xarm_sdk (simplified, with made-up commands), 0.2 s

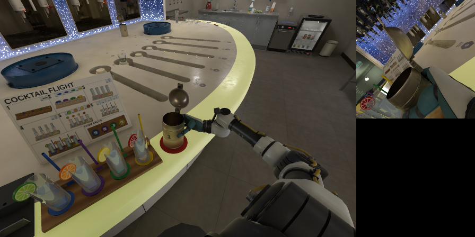R 472 -323 102, 15 99 -9, 99 -15 0, 94, tips 14 -9 123, 21 100 125, 4 100 125, -13 99 121, -28 96 107. Base. Head -35 41. Camera 64 -56 595, 60 -43 -67, -58 -81 0
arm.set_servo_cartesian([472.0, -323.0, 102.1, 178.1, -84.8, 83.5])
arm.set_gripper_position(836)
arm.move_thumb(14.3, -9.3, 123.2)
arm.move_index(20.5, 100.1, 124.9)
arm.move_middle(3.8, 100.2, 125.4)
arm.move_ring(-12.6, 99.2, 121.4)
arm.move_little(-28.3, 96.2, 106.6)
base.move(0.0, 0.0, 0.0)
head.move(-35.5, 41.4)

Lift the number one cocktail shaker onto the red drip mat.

arm.set_servo_cartesian([471.0, -322.9, 99.4, 177.2, -84.6, 84.5])
arm.set_gripper_position(708)
arm.move_thumb(13.1, 31.6, 123.2)
arm.move_index(21.3, 77.1, 127.1)
arm.move_middle(4.5, 86.1, 125.4)
arm.move_ring(-11.9, 90.3, 122.4)
arm.move_little(-27.9, 91.7, 108.3)
base.move(-0.1, 0.1, 0.0)
head.move(-35.4, 41.3)
